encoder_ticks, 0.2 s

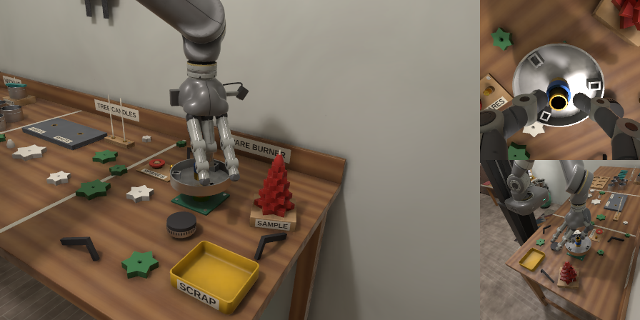R joints -28 34 -51 104 14 67 67, 579 -110 913, 0 0 -100, -53 -85 0, 31, tips 0 -28 175, 30 123 158, 0 27 178, -30 124 157. Torso joints 686. Camera 65 -576 1239, 74 52 -43, 59 -80 5
1734,2439,1463,3234,2202,2808,2807,31,0,-28,175,30,123,158,0,27,178,-30,124,157,686

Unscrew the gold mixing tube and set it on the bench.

1681,2480,1382,3239,2260,2838,3057,32,0,-28,175,30,125,156,0,26,178,-30,124,157,686
